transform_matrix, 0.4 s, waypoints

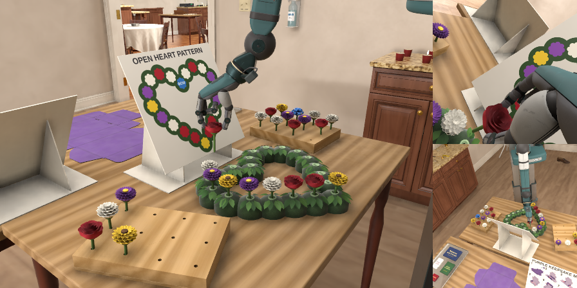R 589 -45 187, 1 0 -100, 99 -12 1, 26, tips 15 17 124, 15 72 126, 7 44 66. Camera 491 875 506, 9 -92 -38, -100 -9 -1
matrix: 0.118 0.993 0.006 0.589 0.993 -0.118 0.003 -0.045 0.003 0.005 -1.000 0.187; gripper: 0.026; thumb: 0.015 0.017 0.124; index: 0.015 0.072 0.126; middle: 0.007 0.044 0.066

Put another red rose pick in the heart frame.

matrix: 0.141 0.990 0.002 0.583 0.990 -0.141 0.002 -0.061 0.002 0.002 -1.000 0.135; gripper: 0.011; thumb: 0.015 0.023 0.124; index: 0.016 0.067 0.124
